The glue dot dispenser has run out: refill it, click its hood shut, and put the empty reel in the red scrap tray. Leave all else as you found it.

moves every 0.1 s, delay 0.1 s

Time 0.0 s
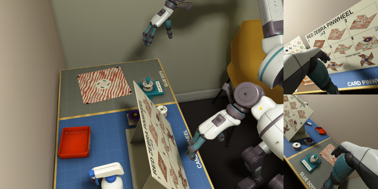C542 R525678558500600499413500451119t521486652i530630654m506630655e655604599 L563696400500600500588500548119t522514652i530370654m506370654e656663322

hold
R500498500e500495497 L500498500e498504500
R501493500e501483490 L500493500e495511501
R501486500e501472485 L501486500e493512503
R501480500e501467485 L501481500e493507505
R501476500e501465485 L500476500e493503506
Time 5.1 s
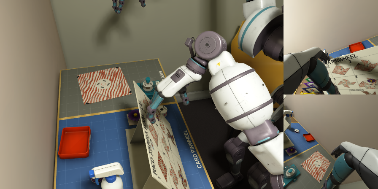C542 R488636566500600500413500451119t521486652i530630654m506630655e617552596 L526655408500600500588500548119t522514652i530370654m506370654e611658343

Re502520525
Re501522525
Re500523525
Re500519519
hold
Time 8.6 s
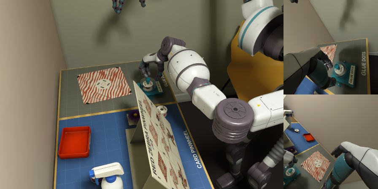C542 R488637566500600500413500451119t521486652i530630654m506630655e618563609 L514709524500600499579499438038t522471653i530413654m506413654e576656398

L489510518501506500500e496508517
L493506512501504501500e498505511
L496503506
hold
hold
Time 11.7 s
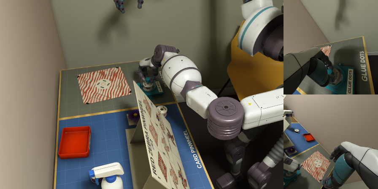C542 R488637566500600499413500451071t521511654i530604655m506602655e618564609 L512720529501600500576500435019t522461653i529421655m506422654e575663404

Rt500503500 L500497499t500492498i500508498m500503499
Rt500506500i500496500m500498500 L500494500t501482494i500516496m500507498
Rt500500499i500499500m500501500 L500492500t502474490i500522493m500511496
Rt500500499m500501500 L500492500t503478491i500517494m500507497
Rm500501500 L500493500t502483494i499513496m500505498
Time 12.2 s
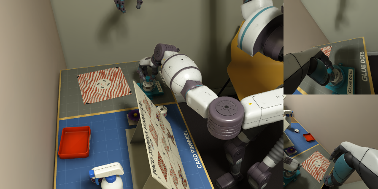C542 R488637566500600499413500451065t521515653i530600655m506600655e618564609 L512718528501600500576500435011t521457652i530425654m506425654e575662404

R500501499t500501500 L500491501
R502507497500497500500 L500482501500501500500
R504515494500493500500 L501473499500502500500
R506524490500488500500 L504467494500503500500e500481492
R508532486500485500500 L509466488500503500500e503480483
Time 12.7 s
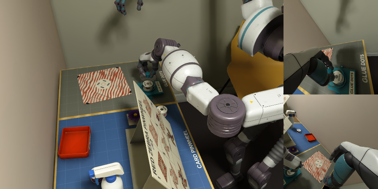C542 R489641564500600500417500445065t522515653i530600655m506601655e616569613 L512708528500600500574500433012t521457652i530425654m505425653e574656402

R510536484500483500500 L518479475500503500500t503481494i500514496m501505499e508489470
R510537482500482499500e486534522 L526495463500504500500t503479492i500516494m501506498e513499458
R510538481500482499500e484535520 L530505457500504499500t503476491i499518493m501507497e517505453
R510537482500482500500e484534517 L530507456500503499500t503474490m500508497e519506453
R510537483500482500500e483532514 L529506456500503499500e522505454
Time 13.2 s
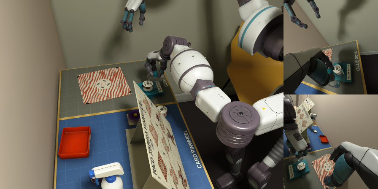C542 R495663554500600500442500419065t522515653i530600655m506601655e608586624 L526702509499600501570501428011t521457652i530426654m506425653e582654381

R510537484500483499500e481531512 L529508456500503499500e524506454
R510537484500483499500 L527508455499503499500e527505454
R510538483500482499500 L524510454499504499500e528506458
R510538482500482500500 L521512453500504498500e531507458
R510537483500482500500 L519513451500503498500e534507458
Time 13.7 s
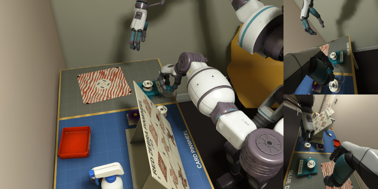C542 R501683545500600500472499404065t522515653i530600655m506601655e598603629 L540706485499600501565501424011t522457652i530426654m505426653e598658357

R510537483500482500500 L517513450500503499500e536507461
R510537483501482499500 L515514451500504499500e538506463
R510537483501483499500 L513515451499504499500e539506465
R510538483500483500500 L512516451499503499500e539506468
R510538484500482500500 L511515451500503499500e540505470
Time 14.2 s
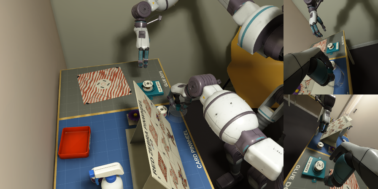C542 R507704536500600500505500400065t522515653i530600655m506601655e586620629 L549714458500600500560500420011t522457652i530426654m505426653e619662337

R510535484500483500500 L510513453500503499500e539504473
R508530486501486499500 L509512459500502499500t502480493i500514495m501505498e534503479
R507524489501488499500 L508510468500502499500t502483495i500512496m501504499
R504517492500492500500 L505507478
R503512495500495500500 L503504485499501500500
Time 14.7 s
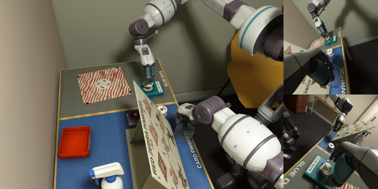C542 R511718529500600500529500404065t522515653i530600655m506601655e577636627 L553719439500600501556501417011t521457652i530426654m506425654e637664326

R502506498500497500500 L502502493
hold
L500500500
hold
hold
R499509499
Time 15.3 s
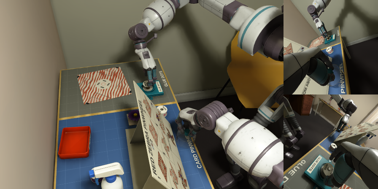C542 R511720528500600500533500406065t522515653i530600655m506601655e577638627 L554720437500600500556500417012t521457653i530426654m506425654e638664325

R498518497
R498522497
R498520498
R500515499
R501510500
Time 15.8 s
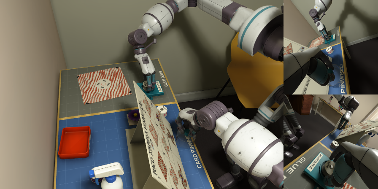C542 R511730527500600500533500406065t522515653i530600655m506601655e574644626 L554720437500600500556500417012t521457653i530426654m506425654e638664325

hold
R500502500
hold
hold
R499497500t500500501i501501500
R500493500 Lt503482494m501505498
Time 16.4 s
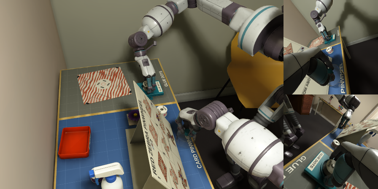C542 R511731527500600500533500405065t521515653i530601655m506601654e574644626 L554720437500600500556500417012t521457653i530426654m506425654e638664325

R500493500
hold
Ri499500500
hold
Rt500501500i500498500m500498500
R500501500t500504499i500495500m500495500
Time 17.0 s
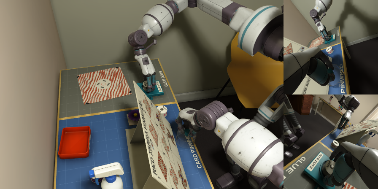C542 R511729527500600500533500405065t521515654i530601655m506601655e575644626 L554720437500600500556500417012t522457653i530425654m506425654e638664325

Rm500495500
Rt500504500i500495500m500495500
Rt500504500i500495500m500495500
Ri500495500m500495500
Rt500504500i500495500m500495500
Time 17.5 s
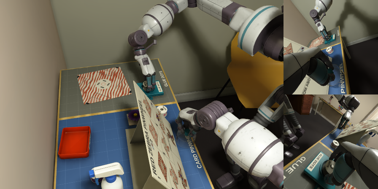C542 R511729527500600500533500405051t522521653i530593655m506592654e575644626 L554720437500600500556500417012t522457653i530425654m506425654e638664325

Rt500504500i500495500m500495500
Rt500504500i500495500m500495500
Rt499504500i500495500m500495500
Rt500499500i500499500m500495500
Rt500499500i500501500m500495500
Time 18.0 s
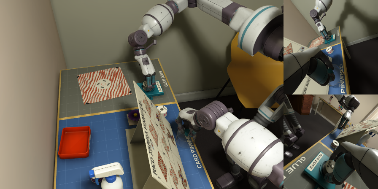C542 R511729527500600500533500405042t521524653i530587655m506584655e575644626 L554720437500600500556500417012t522457653i530425654m506425654e638664325

R500499500m500495500
R500490500m500495500
R500479500m500495500
R500469500m500495500
R497465497m500495500
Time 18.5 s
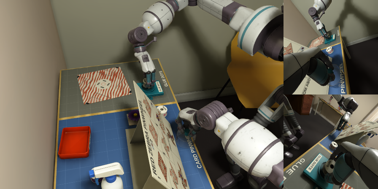C542 R511719527500600500533500405039t522523653i530589655m506577655e576640626 L554720437500600500556500417012t522457653i530425654m506425654e638664325

R484470490500503499500m500494500
R469480482500505499500m500494500
R458492476500506500500m500494500
R452498473500507500500t500505499i500498499m500499499e466563469
R452500471500507500500t500510499i500495499m500499498
